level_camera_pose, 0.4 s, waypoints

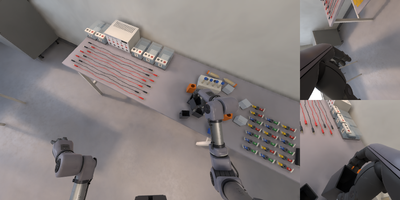R 303 693 266, -1 100 0, -24 -1 97, 53, tips 15 11 124, 23 79 125, 5 79 125, -12 42 56, -28 39 51. L -449 655 -41, -68 64 -36, 24 -27 -93, 96, tips 15 12 123, 26 -105 124, 5 -106 125, -16 -106 122, -40 -102 103. Base. Camera 916, 0 93 36, 100 0 0
R576673316499600500476499597053t500500500i500500500m500500500r500500500l500500500 L388664240432564464524473407096t500500500i500500500m500500500r500500500l500500500 B500500500

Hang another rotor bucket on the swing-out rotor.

R604664315500600501528500596038t502523496i499488498m500488497 L388664240432563464524473407096
